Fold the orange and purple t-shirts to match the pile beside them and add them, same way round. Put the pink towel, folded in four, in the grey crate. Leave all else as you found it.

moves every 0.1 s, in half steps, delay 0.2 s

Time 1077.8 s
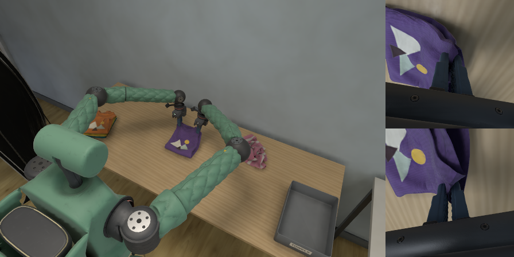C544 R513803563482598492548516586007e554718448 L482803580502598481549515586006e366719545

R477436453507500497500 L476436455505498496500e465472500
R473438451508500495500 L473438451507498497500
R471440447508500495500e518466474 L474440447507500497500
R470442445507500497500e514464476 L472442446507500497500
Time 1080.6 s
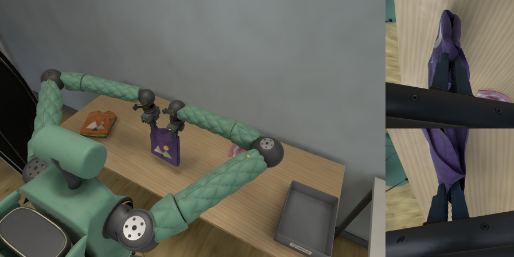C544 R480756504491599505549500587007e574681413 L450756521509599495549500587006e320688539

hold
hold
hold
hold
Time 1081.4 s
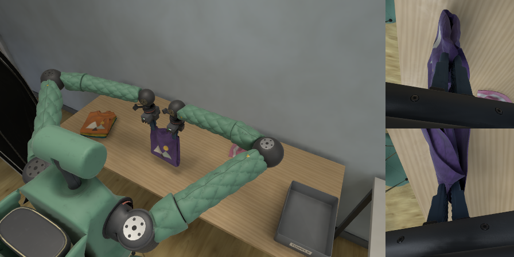C544 R480756504491599505549500587007e574681413 L450756521509599495549500587006e320688539

hold
hold
hold
hold
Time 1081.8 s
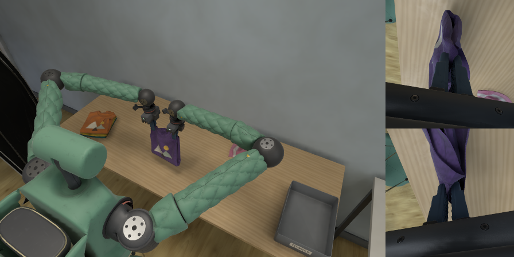C544 R480756504491599505549500587007e574681413 L450756521509599495549500587006e320688539

B501502502
B502509508
B504518517
B506528525
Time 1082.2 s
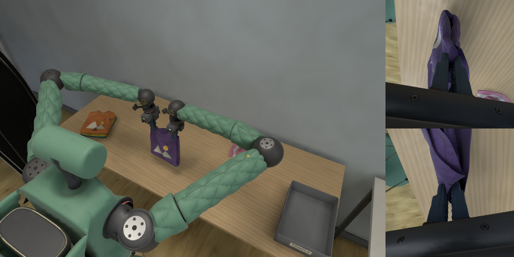C544 R479756504490599505548500588007e574681414 L449756521509599495548500588006e319688539

L488498504 B508537533
B510545540
B511551546
B511555550
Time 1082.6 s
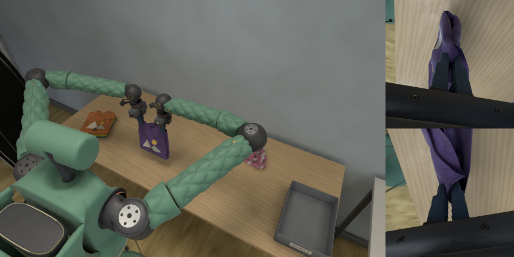C544 R457756519490599505541500591007e561681434 L426756534510599496541500591006e298688540

B511558552
R501494494 B512560554
B512558553
B511554550
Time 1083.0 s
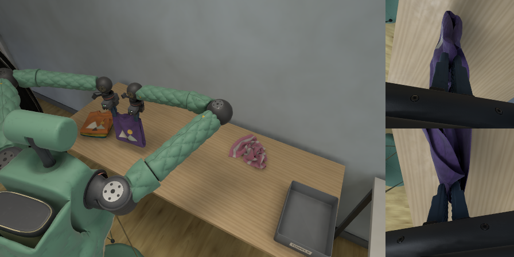C544 R416756541489599503528500596007e533681470 L383756551510599497527500596006e257688539

B510552548
B509545541
B508537534
B506528525
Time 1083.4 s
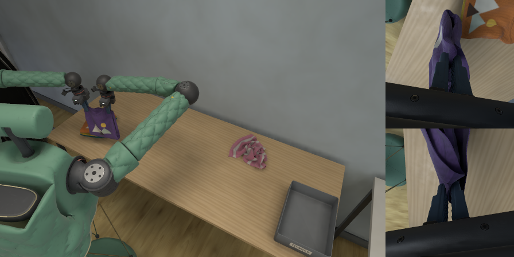C544 R372756557490599501514500599007e498681504 L338756561511599498513500599006e215688532

B504518517
B502508508
hold
hold
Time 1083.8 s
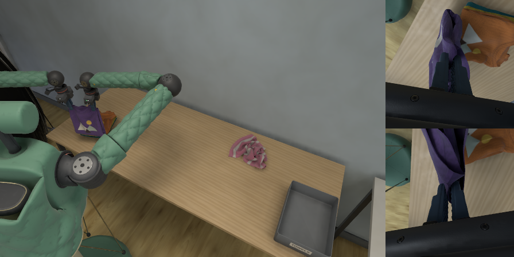C544 R352755562490599501507500600007e478681519 L317756564511599499507500600006e194688526

hold
hold
R497498498
L499498497
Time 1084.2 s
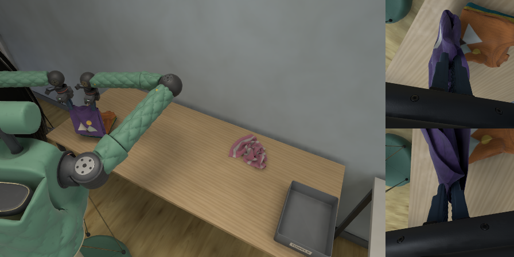C544 R352755562489599501507500600007e476681520 L318756564511599499507500600006e192688525

hold
hold
L504496498
hold
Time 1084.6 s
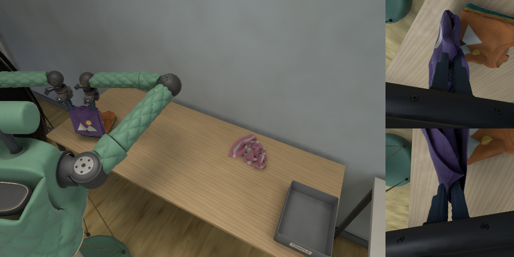C544 R352756562489599501507500600007e476681520 L317756564511599499507500600006e192688525

hold
hold
hold
hold
hold
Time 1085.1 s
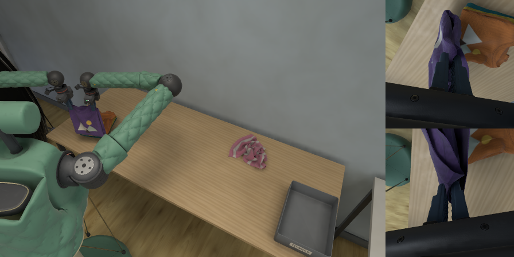C544 R352756562489599501507500600007e476681520 L318756564511599499507500600006e192688525

R498496508 L499496506
R495498520500498500500 L494496517500498500500
R492500533 L489500530
R491504539500498500500 L489504538500498500500
R494514541 L492514540
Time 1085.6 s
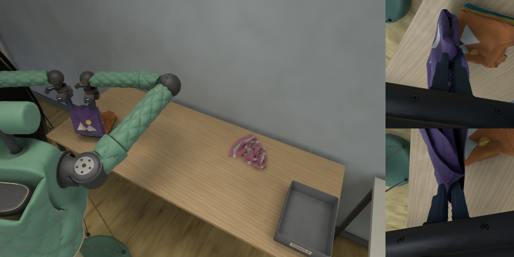C544 R351756565489599501506500600007e475681521 L317756566511599499506500600006e192688525

R498526538 L496524537
R502536536 L500536535e516522519
R504540535500498500500 L504538533500498500500e520522521
R504538535 L507538535e525524524
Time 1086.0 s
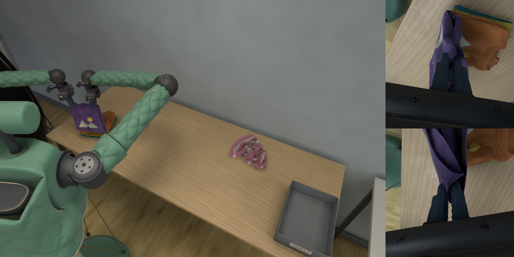C544 R350760574489599500506500600007e471684524 L315760575511599499505500600006e193691526

R505536538499500502500 L504536540498500499500e525528524
R504534540497500501500 L503534542497500501500e527526525
R505534543496500500500 L503534542497500501500e533522527
R503534542e472532523 L505534543497500501500
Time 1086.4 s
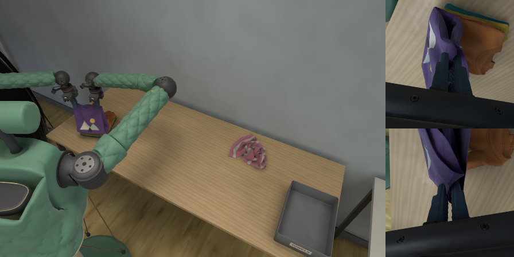C544 R351769582489599499505502600007e469690527 L315769584511599498505502600006e196695530

R504536540497500501500e473530521 L503534542496500500500
R504532540497500501500 L505532538
R504536540497500501500 L505536538497500501500
R504536540497500501500 L504534540497500501500
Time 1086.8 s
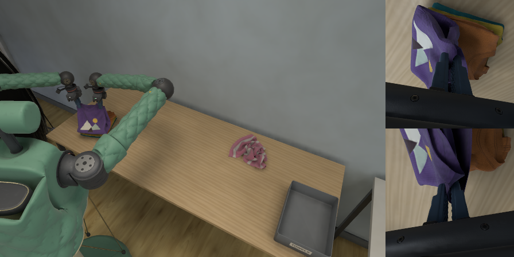C544 R351777591489599496505505600007e465694531 L316777593511599494505505600006e201698534

R504536540496500500500 L504536540496500500500
R504536540496498500500 L504536540496500500500
R502536539495498501500 L504534540497500501500
R504534540 L504534540496500502500
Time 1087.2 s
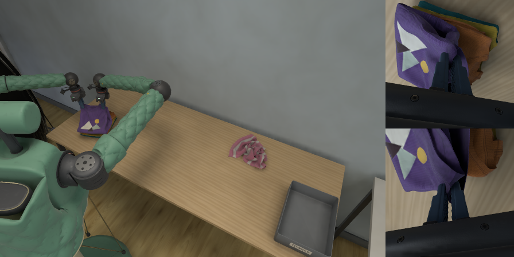C544 R351785600489599492505508600007e461700534 L317785602511599491506508599006e206704538

R504534540497500501500 L504534540495500501500e548530529
R504534540496500500500 L504536540e546528525
R502536539496500500500e457540521 L504534540496500500500
R503538534495500501500e453542523 L502536536493500500500
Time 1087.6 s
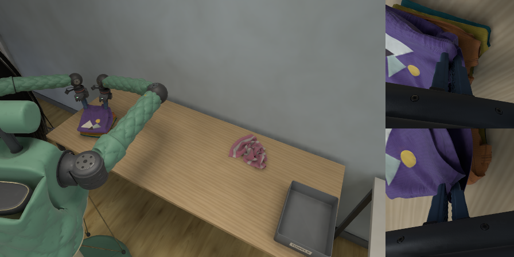C544 R352793609489599489504512599007e456706537 L317793611510599487506512599006e212709542

R504532535495500501500 L503534534493500500500
R503542523495500501500 L501542522
R502534515497500501500 L502534515
R503526507 L501526505
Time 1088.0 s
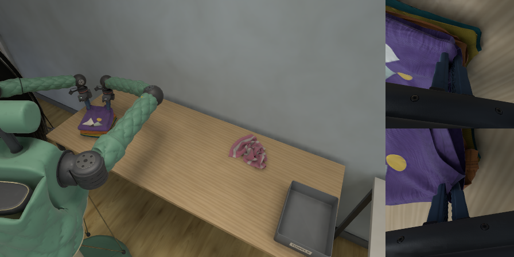C544 R352802617488598484504517599007e449713540 L317802619511598482506517598006e219713546

R502520501 L502520501
R501508498 L501508498
hold
L501498498
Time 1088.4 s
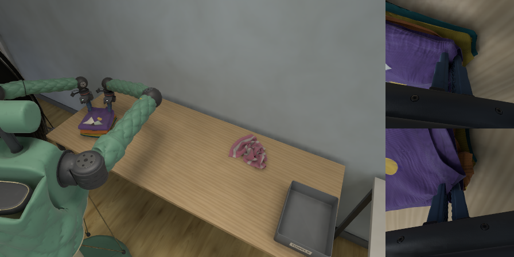C544 R353807619488598483504517598007e447717542 L317807620510598483506517598006e221717547

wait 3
R501498498
hold
hold
R499496497
hold
hold
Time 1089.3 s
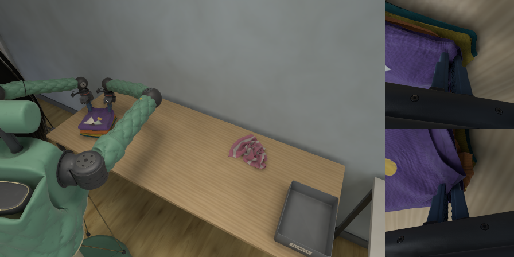C544 R352808619488598483504517598007e447718542 L317808621510598483506517598006e221718547

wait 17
R501498498 L501498498
R503502499 L501502498
R503508499 L501508498
R501510498 L501510498
R501508498 L501508498
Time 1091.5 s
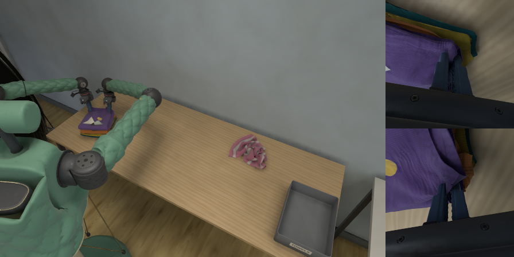C544 R352808619488598483504517598007e446718542 L317808621510598483506517598006e221718547

R501504498 L500504500
R501502498 L501502498
hold
hold
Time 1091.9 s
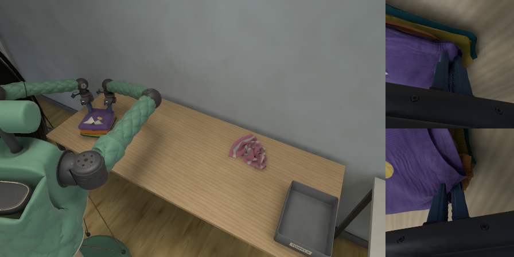C544 R352810619488598483504517598007e446719542 L317810621511598483506517598006e222719547

R502498497
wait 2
L501498498
hold
R501496498500500500505 L501498498499500502506
R501498498503500499500 L501498498502500501500
R502498501505500499509 L503498499504500500511
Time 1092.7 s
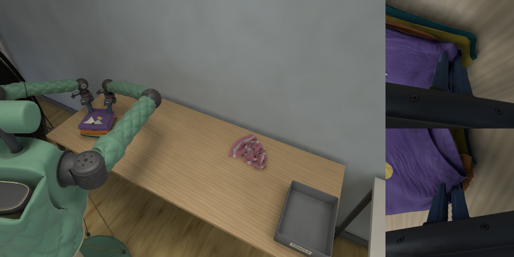C544 R352811619488598483504517598007e446719542 L317811621511598483506517598006e222720547

R502496501507500500500 L502496501507500500500
R501494503507500500506 L501494503507500500506
R502496504507500500500 L502496504507500500500
R502498504505500499505 L502498504505500499505
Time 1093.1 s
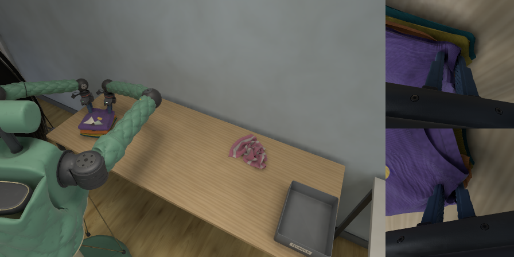C544 R352811620489598486504514599018e446719542 L317811621510598485506515599017e222719547

R502498504 L501498505
R500498504502500501505 L501498505502498501506
R500496504 L502496504
R502496504 L502496504
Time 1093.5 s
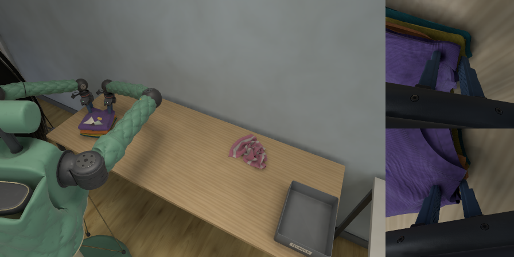C544 R352811621489599490504511599029e446718542 L317811623511599488506511599028e221719546

hold
hold
R503492499 L500490500
R502482501 L501480503
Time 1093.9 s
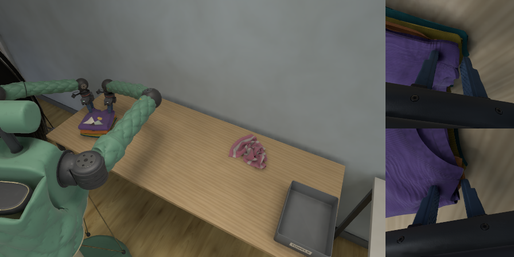C544 R352811622489599490504510599034e446718542 L318811624510599489505511599034e222719547

R502468504 L501468503
R501460503 L502460501e518492509
R502452501e482488506 L502452501e518486509
R501446498 L503446499e516488508
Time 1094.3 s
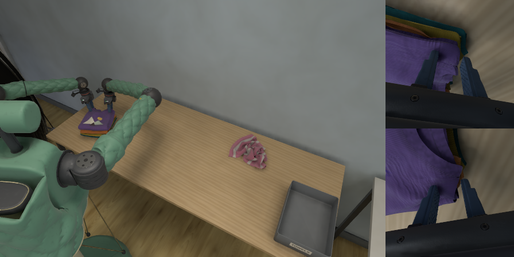C544 R352808623489599490504510599034e446717542 L317808625510599489505511599034e222718547

R501446498 L501446498e513490506
R500454496 L500454496e513494506
R500464496 L500464496e515496507
R502472497 L502472497
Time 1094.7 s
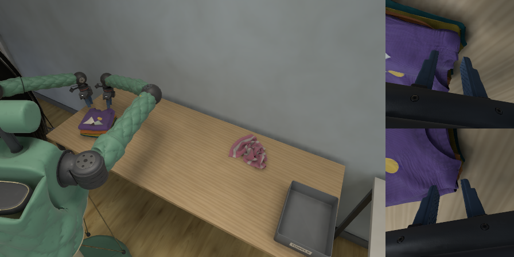C544 R352798623489599490504510599034e447711541 L317798625510599489505510599034e221713546

R502480497 L502480497
hold
hold
hold
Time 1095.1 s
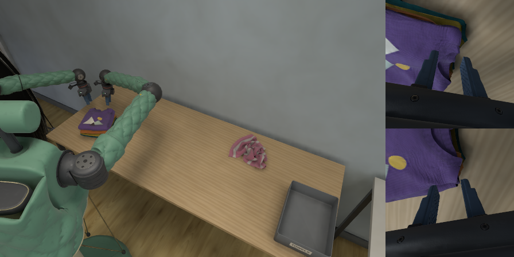C544 R352792623489599490504510599034e448708541 L317792625511599489505510599034e220710546

hold
B499497499
B498491497
B497484494
B495477490
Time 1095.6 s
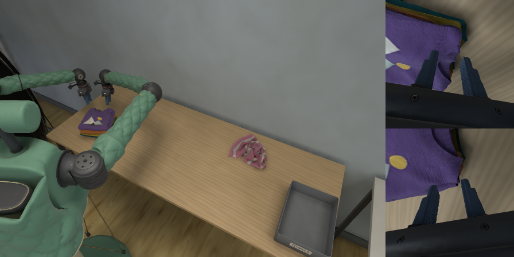C544 R353792623489599490504510599034e448708541 L318792625511599489505511599034e220710546

B493470487
B492464485
B491459483
B489454480
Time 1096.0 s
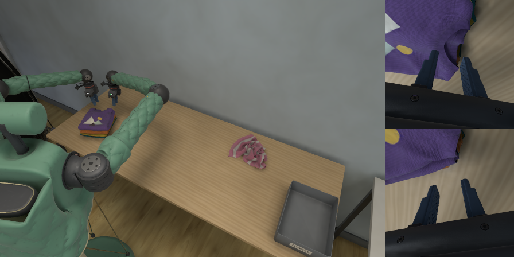C544 R368792620489599491507510599034e462708535 L333792622510599489508511599034e234709546

B488450478
B487444476
B486441474
B485437472
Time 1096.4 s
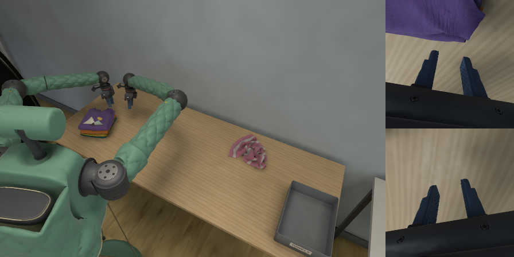C544 R398792612488599491512510599034e487708522 L364792616510599488514511599034e260710546

B484435472
B484433471
B483431470
B483429469
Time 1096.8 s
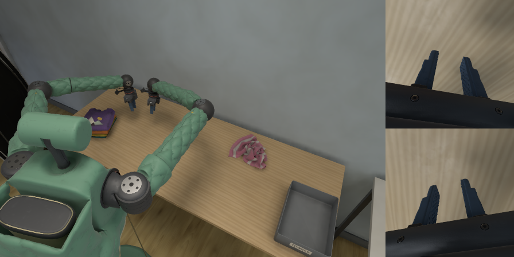C544 R440792598487599492520510597034e521708502 L406792605508599487521511597034e297709543

B483430470
B483432470
B483432470
B484433471
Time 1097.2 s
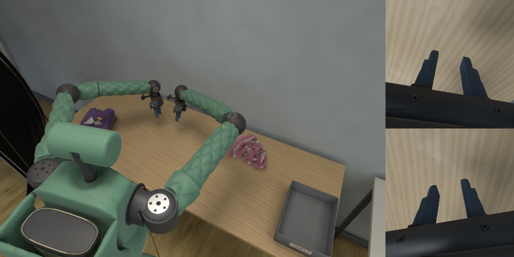C544 R485792579487599493528510595034e557708476 L452792589507599487529511595034e337710537

B485437473
B486441474
B487444475
B487446477
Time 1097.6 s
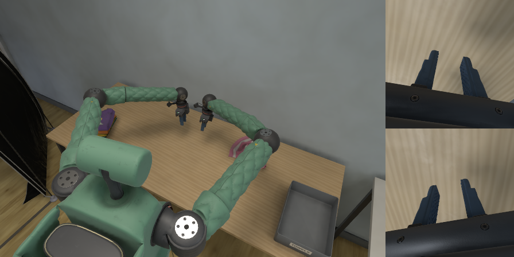C544 R527792557486599495536510593034e590708448 L494792570506599486537511592034e376710527

B489453480
B490457481
B492463484
B493469487
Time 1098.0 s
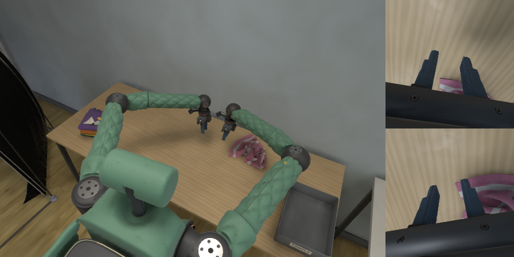C544 R558792537486599496542510590034e614708424 L527792552505599486543511589034e406710518

B494476490
B495482492
B497488495
R497496498
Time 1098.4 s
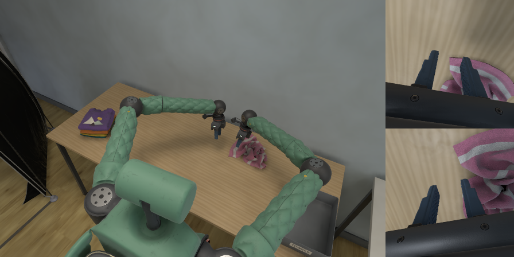C544 R577792524485599496546510588034e628708409 L546792540504599486547511588034e424710511

hold
hold
hold
hold
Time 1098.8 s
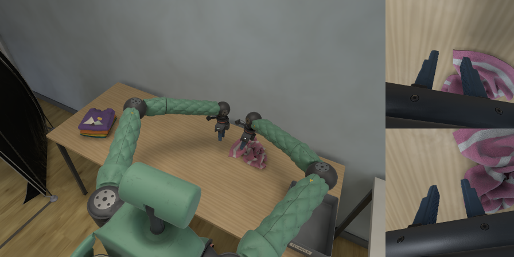C544 R581792521485599496547510588034e631708406 L550792538504599486548510587034e428710509

hold
hold
hold
hold
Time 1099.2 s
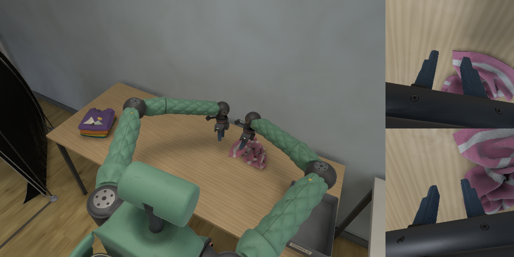C544 R580792521486599496547510588034e631708406 L550792538505599486548510587034e428710509

R512498491503494499500 L508502495501498498500
R527498486508488498500 L516506493
R543498479513482498500 L524510491504496498500
R551500474514476497500 L530512490505494499500
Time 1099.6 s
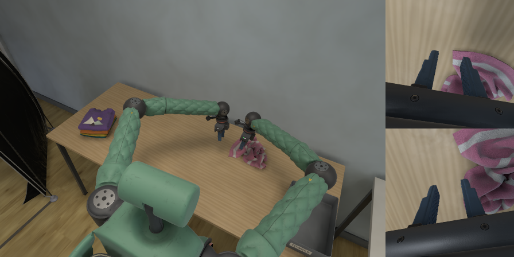C544 R581792521486599496545510589034e631708405 L550792538505599486547510588034e428710509

R560504471516472496500 L533518487504494498500
R559508472516470496500 L534520490505494496500
R560510473516468496500 L531522491507494497500
R558512474518468494503 L528524492507494497500e546518497
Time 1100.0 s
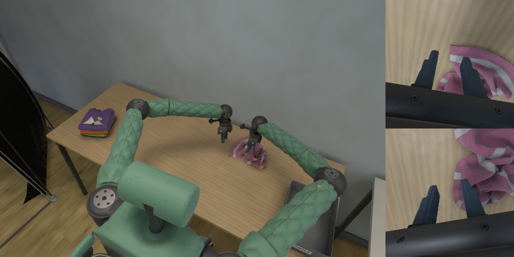C544 R591793516488599504530499595034e639708396 L556796536507599488544507589034e432712509

R555514475518468494500 L527524490505492496500
R551516474518468494500 L524522491505492496500
R547520477516468493500e519526469 L519526493505494499500
R547524477516466493500e517528473 L518528494505494499500
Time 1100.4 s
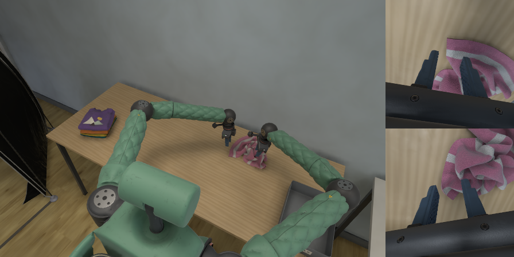C544 R604796511490598514507487599037e647711385 L562801535510599493540503592034e437714509

R545532480516466493500e516532474 L516528493507494497500
R540536480515468495500 L513526494507494497497
R532536482514472497500 L509522496505494499500
R527532486512478496500 L507518497503494499497
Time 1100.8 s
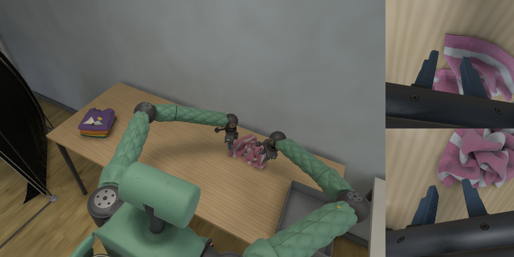C544 R614802507489597523483475595037e652715375 L567808534511599497536499593034e441716508

R517524491509482496500 L502514497503496499500
R511518493507486497500 L499512497e525514497
R505508496504492498500 L498506499503498499500
hold
